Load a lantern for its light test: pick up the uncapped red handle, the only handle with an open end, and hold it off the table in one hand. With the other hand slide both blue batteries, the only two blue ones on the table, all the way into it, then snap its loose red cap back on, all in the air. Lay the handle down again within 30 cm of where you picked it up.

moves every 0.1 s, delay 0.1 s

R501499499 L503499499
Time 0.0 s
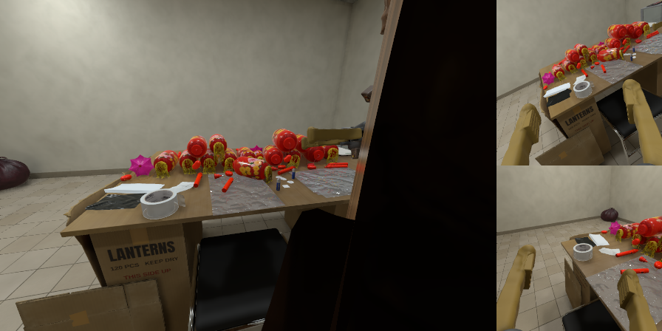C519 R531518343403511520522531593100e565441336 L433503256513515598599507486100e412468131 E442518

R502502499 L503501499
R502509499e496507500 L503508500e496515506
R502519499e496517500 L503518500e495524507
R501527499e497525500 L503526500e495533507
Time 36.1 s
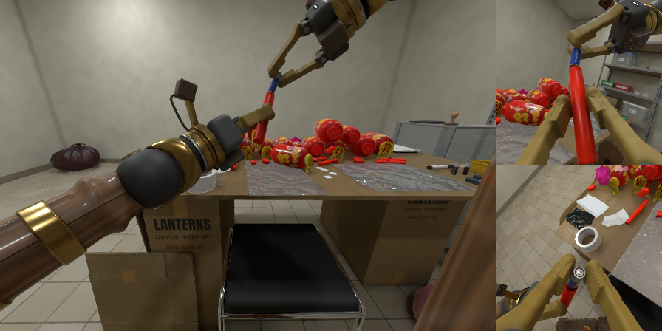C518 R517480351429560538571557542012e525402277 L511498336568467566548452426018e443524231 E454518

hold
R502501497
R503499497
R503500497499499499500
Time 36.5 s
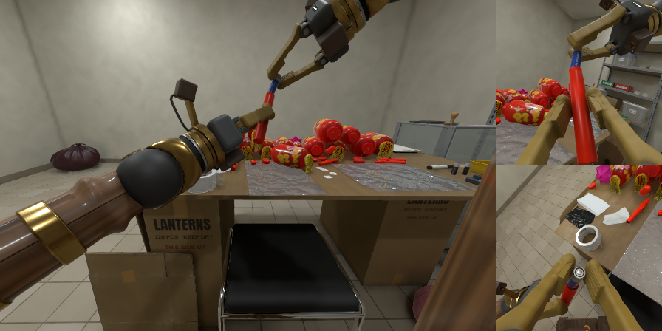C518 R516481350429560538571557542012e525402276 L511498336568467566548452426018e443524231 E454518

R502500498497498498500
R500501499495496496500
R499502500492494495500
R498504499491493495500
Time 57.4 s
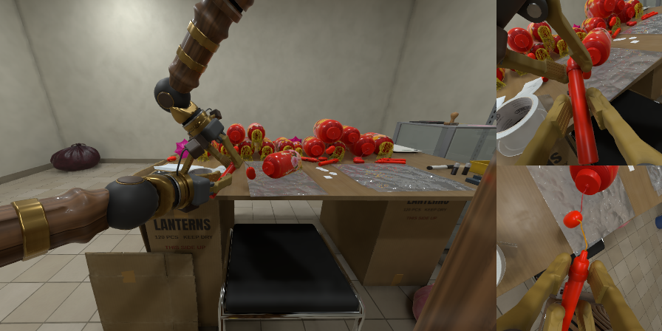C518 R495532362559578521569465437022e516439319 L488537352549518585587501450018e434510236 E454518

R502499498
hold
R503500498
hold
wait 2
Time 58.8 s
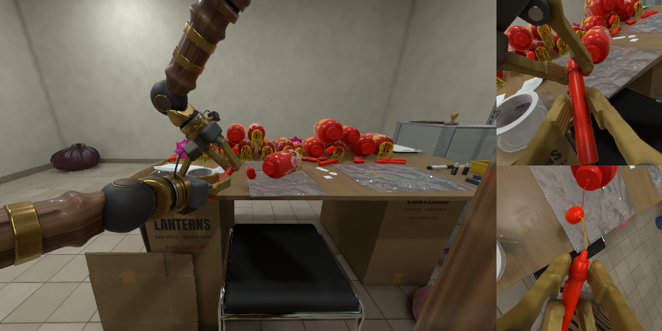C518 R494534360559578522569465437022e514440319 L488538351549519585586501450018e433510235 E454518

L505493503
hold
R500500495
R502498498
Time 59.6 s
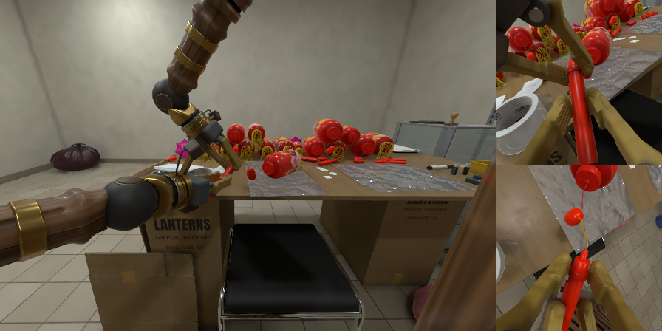C518 R495533361559578521569465437022e515439319 L488537352549518585587501450018e433509236 E454518

hold
hold
R502499499500499500514
hold
hold
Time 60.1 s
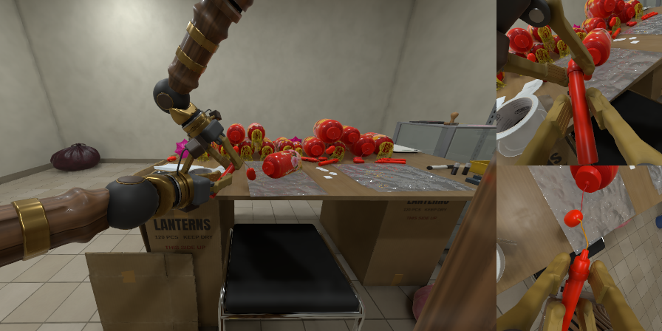C518 R495533361558578521570465438031e515439319 L489537352549518585587501450018e434509236 E454518

R501498499501500500500
hold
hold
R496492497
R487479493500500501500
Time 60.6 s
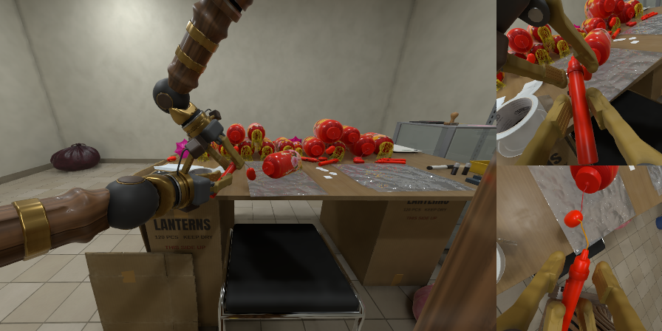C518 R495533361559578522570465437036e515439319 L489537352549518585587501450018e434510236 E454518

R483468489500499505500e493494491 L502498498499499497500
R486464487501498511500 L503498497496498492500
R495468487502496518500 L505499496493497487500
R503474488502495522500 L507499495490497482500
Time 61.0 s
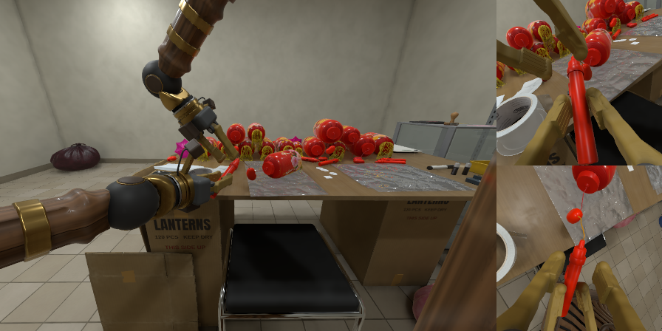C518 R490525359554581522572469438036e516433316 L489537352549518585587498451018e434510236 E454518

R507482490501496520500 L508499495489496480500
R506489492501497514500 L508499495489496479500
R504494495500499509500 L508498495489496479500
R503495496500499506500 L508498495489496479500
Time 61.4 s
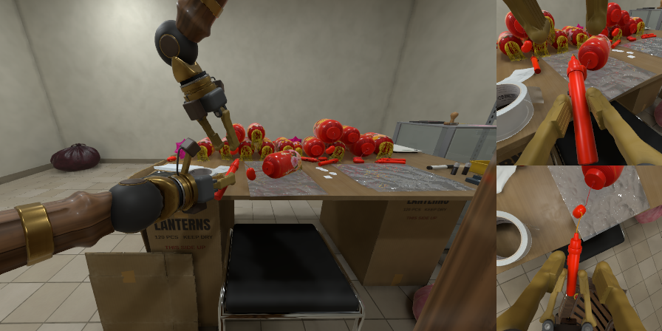C518 R491518356534590526580487441036e530421314 L491537351549517585586473456018e434511236 E454518

R504495497500499505500 L508497495488496478500
R504495497501499505500 L507496495488496478500
R504495497501499506500 L507495496489496479500
R504495496501499507500 L507495496489496479500
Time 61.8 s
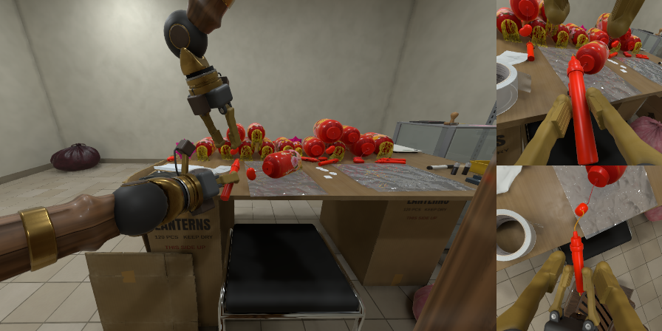C518 R491517355528592527581493442036e535419314 L493537350549517585578447465018e434512235 E454518

R504494496500499507500 L507495496489496479500
R504494496500498507500 L507495496488496478500
R504494497501498507500 L506495497488496478500
R504494497501498507500 L506494497489496479500
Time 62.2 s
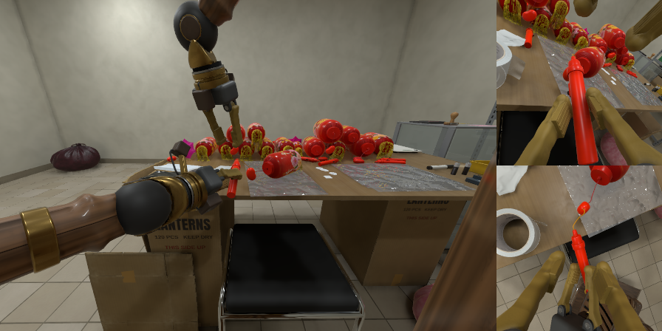C518 R492515354520594528583499444036e540417313 L495536349549516585563426477018e435513235 E454518

R505494496501499507500 L506494497489496479500
R504494496501499507500 L505494498489496479500
R504495496500499507500 L504494498488496479500
R504494496500498507500 L504493498489496478500
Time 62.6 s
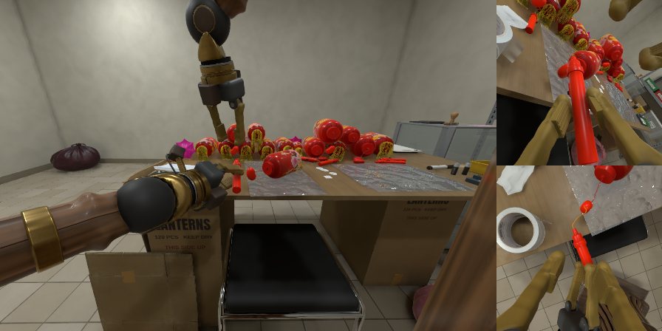C518 R493514353512595529583507445036e546415312 L497534349549515586543410491018e435514234 E454518

R504494496500498507500 L504492498489496478500
R504494496501498507500 L503492499489496479500
R504494496501499507500 L503492499488496479500
R504494497501499507500 L502493499488496479500
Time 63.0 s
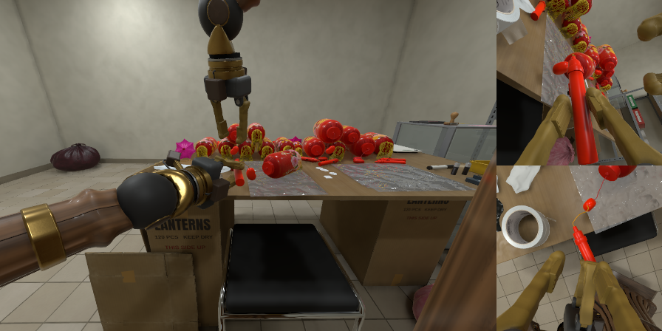C518 R494512352503596529584514447036e553413312 L497532349549514586519402505018e436515234 E454518

R504494496501499507500 L502493499488496478500
R505494496501498507500 L501493499489496478500
R504494496501498507500 L501492500489496478500
R504494496500499507500 L500492500489496479500e499489507
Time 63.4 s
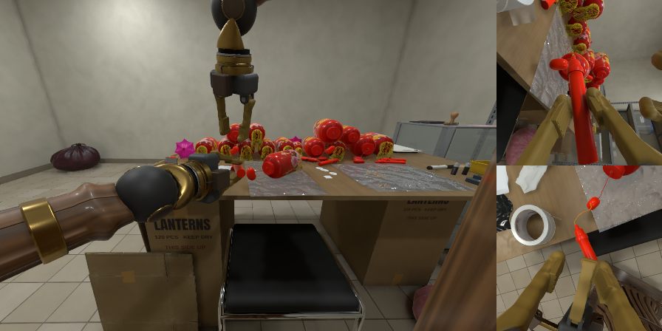C518 R495510352495595531583521448036e558412311 L497529349548514586494402519018e436515234 E454518

R504494496500499507500 L501493500488497479500e499488507
R504494496500499507500 L500493500488497479500e499490506
R504494496501498507500 L500493500488497479500e501493505
R505495496501498506500 L500493500489496479500e501494505
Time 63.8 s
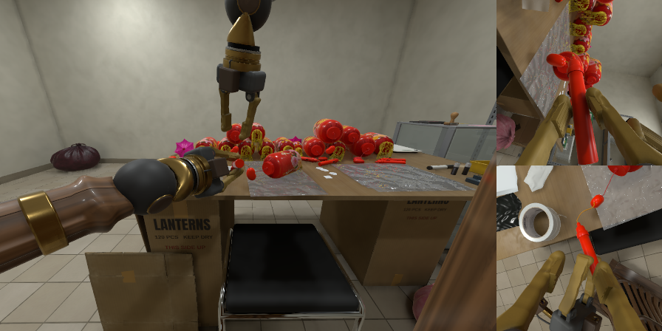C518 R496508351487594531582528450036e565412310 L497527350548514586470410531018e436515234 E454518

R504495496501498507500 L500494500489496479500e500492505
R503496496501499507500 L500495500488496478500e500493505
R502497496501499506500 L499495500488497478500e500493505
R502498496500499506500 L499494500488497478500e500493505
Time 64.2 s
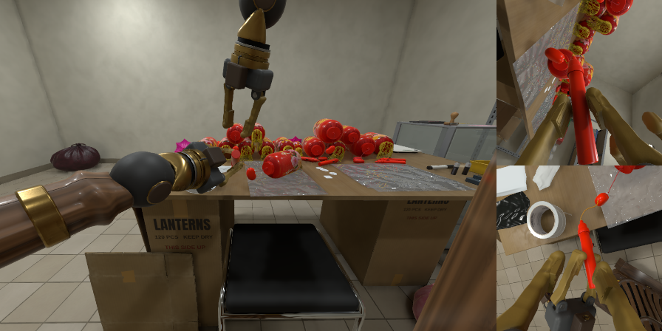C518 R497507350479593531580535452036e571413309 L496525351548514587447425541018e437516234 E454518

R500501497 L498494499489497479500e500494504
R499504497500499503500 L499494499489496479500
R498506498 L499495499490497480500
R498506498 L500496498491497483500
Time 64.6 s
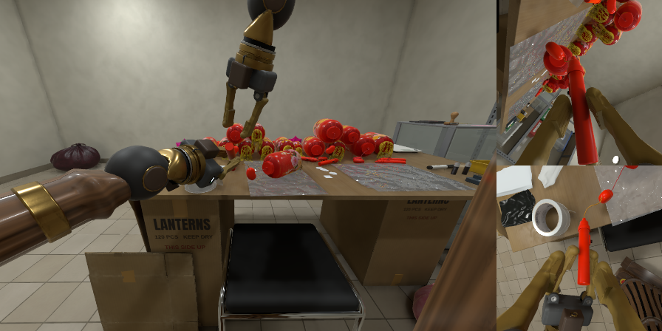C518 R497507349473591531579539452036e573413309 L493523353547514587429447547018e439518234 E454518

R499505498 L501496497493498488500
hold
hold
hold
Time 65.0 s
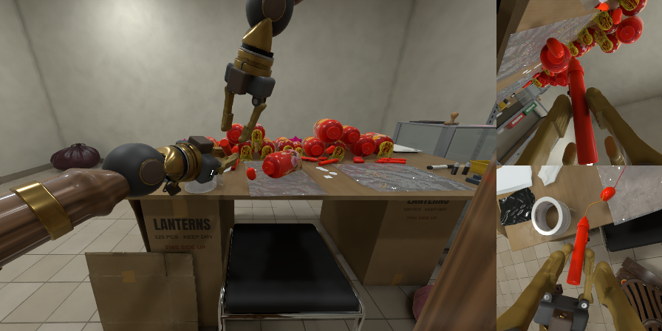C518 R496509349473591531579540453036e571413309 L492523354547514587420463548018e440519234 E454518

R501499499
hold
R500501499
R496508498500501501500
R491516497501501502500
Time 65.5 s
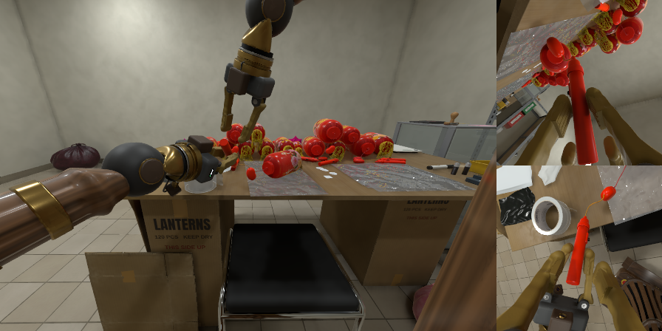C518 R496509349473591531579540453036e571413309 L492523354547514587420464548018e440519234 E454518

R488519495
R489516493500501501500 L505498495
R493509494
hold
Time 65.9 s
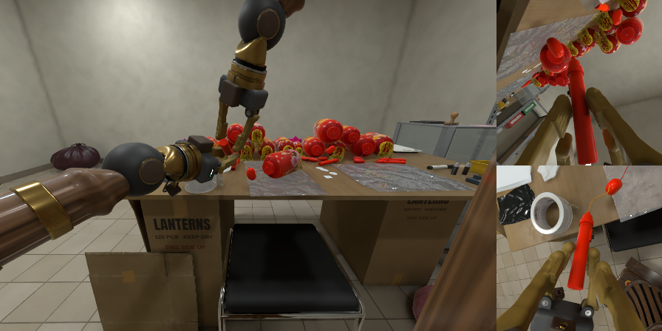C518 R492515348472591532578541452036e563412310 L492523354547514587420464548018e440519234 E454518

hold
hold
R502500498500500500472
hold
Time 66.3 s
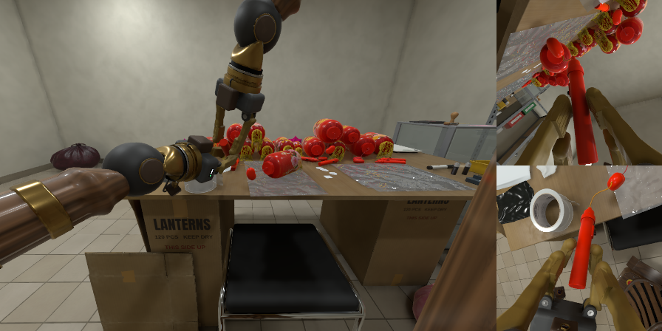C518 R491516347472591531577541452036e561412310 L492523354547514587420464548018e440519234 E454518

hold
hold
R501500499
hold
hold
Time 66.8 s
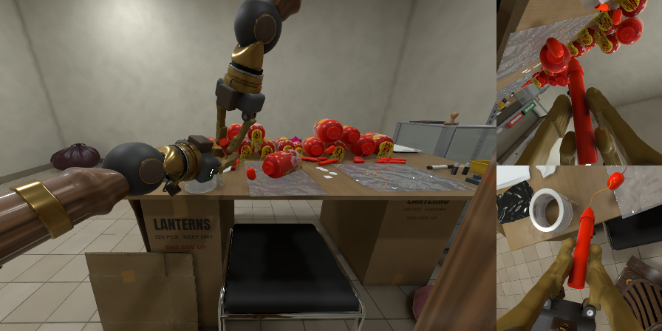C518 R491516347472591531577541451018e561412310 L492523354547514587420464548018e440519234 E454518

L506498494500501500516
hold
hold
hold
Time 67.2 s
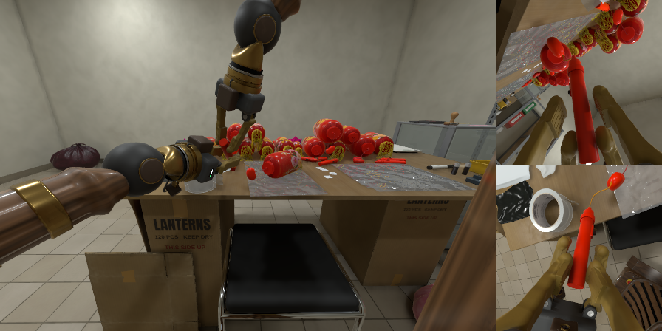C518 R491516347472591531577541451018e561412311 L492523354547514587420464549035e440518234 E454518

L503500492
L498503487
L492507481
L487509475
R500501505502500498500 L484508471
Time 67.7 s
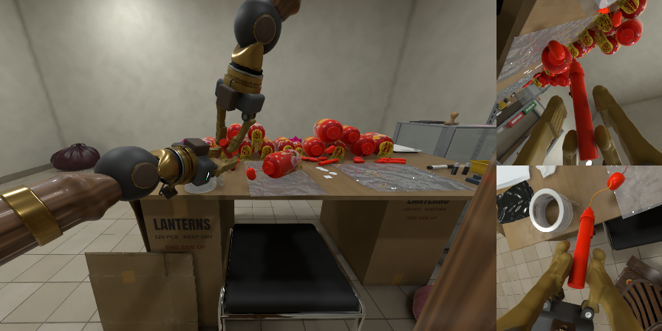C518 R491516347472591531577541451018e561412310 L490524352547514587420464549035e438519232 E454518

R496505518505501494500 L482505468
R492510532509502489500 L482501466
R489513542511503486500 L482498465
R488514546513503484500 L484495466
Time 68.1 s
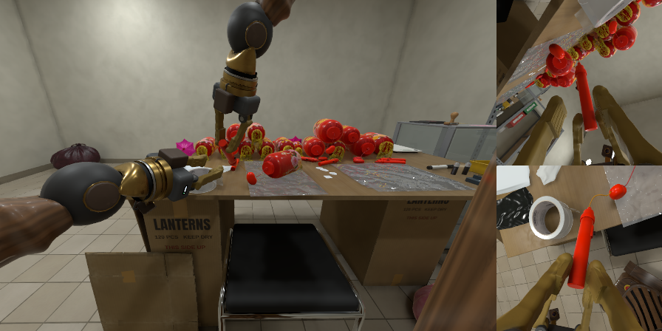C518 R490518353477591535579538452018e555413312 L481527343547514587420464548035e430523223 E454518

R489514548513503483500 L485494468
R492516548514503482500 L488494472
R496518547514503482500 L491495477
R503520545514503482500 L496496483
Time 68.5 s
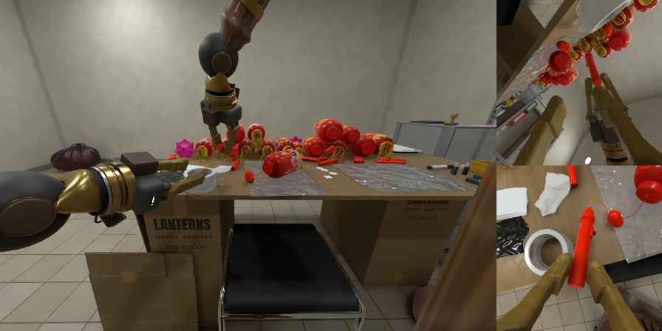C518 R486523369497588548584528454018e537419315 L474526334547514587420464548035e423525214 E454518

R509522542514503482500 L501497490500500500500
R517524539514503481500 L504498494
R523526536514503481500
R527528534514503481500
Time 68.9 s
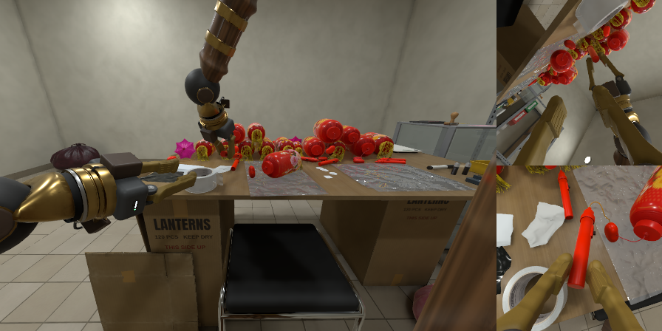C518 R488530384517579560587517454018e522430317 L472525330546514587420464548035e421526210 E454518

R529529531514503482500
R527529526512502484500
R521529519509501488500
R514527511506501492500
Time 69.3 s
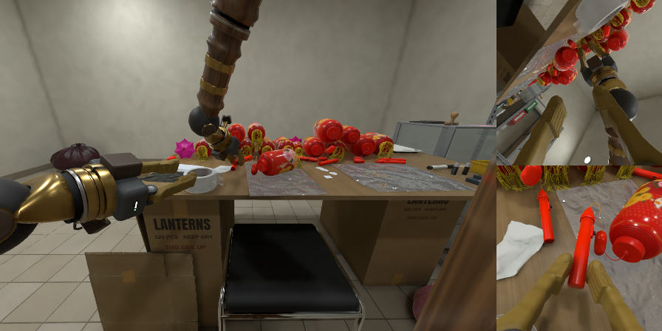C518 R496540395534564569588505452018e512444319 L472525330546514588420464548035e421526210 E454518

R508524505
R505518501
R503513499
R502508498
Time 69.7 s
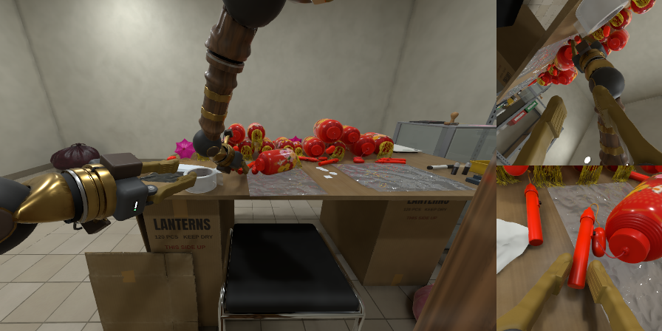C518 R499549398539558571587501451018e508455321 L472525330546514588420464548035e421526210 E454518

hold
hold
R501499498
R501499498
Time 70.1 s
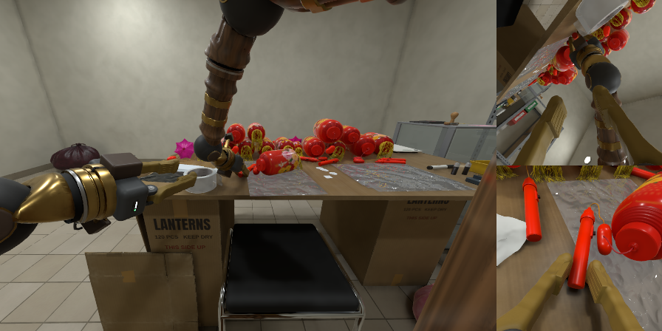C518 R499551398539558572587501451018e508457321 L472525330546514588420464548035e421526210 E454518

hold
R501499498501500500514
hold
hold
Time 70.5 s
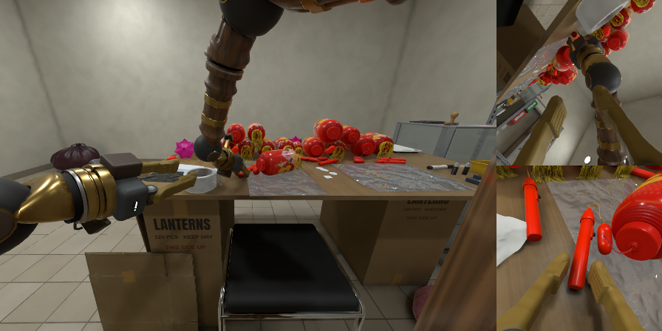C518 R499552398539558572587501451031e508457321 L472525330546514588420464548035e421526210 E454518

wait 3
R501496498
R501484496499500501503
R501469494498500503513e505484499
R505457494495501508500
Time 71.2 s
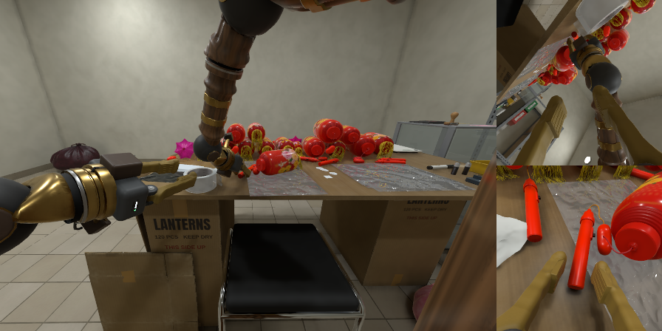C518 R499550398539558572587501451035e508456321 L472525330546514588420464548035e421526210 E454518

R511452496492502514509
R516454498489503518500
R519458499488503520510
R521466500488503521500
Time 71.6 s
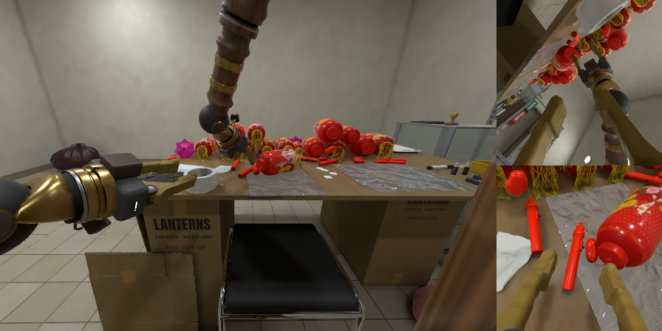C518 R502536397532568566586509449054e518439321 L472525330546514587420464548035e421526210 E454518

R524475502488503522507
R528485504488504522500
R532492505488504521506
R533496505488504521500
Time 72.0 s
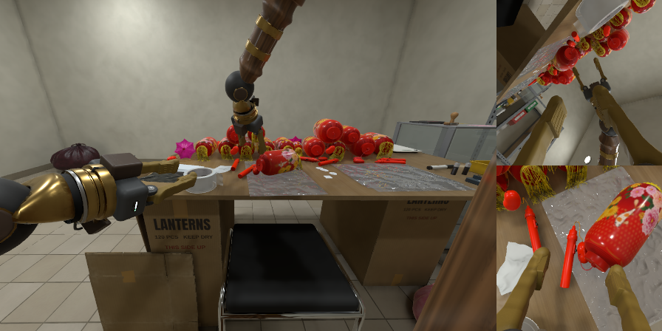C518 R509527398516582555580522444070e541429324 L472525330546514587420464548035e421526210 E454518

R534498506488504521506
R535498506488504521500
R536498506488504521506
R536498505488504521500
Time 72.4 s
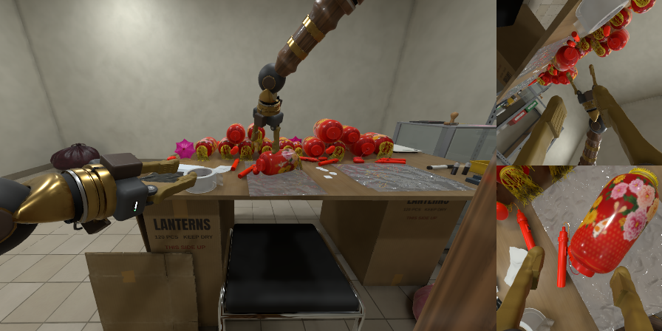C518 R520526400497591542570532437082e567433328 L472525330546514587420464548035e421526210 E454518

R536497505488504521506
R537497505488504521500
R537497505488504521505
R536499504488504520500
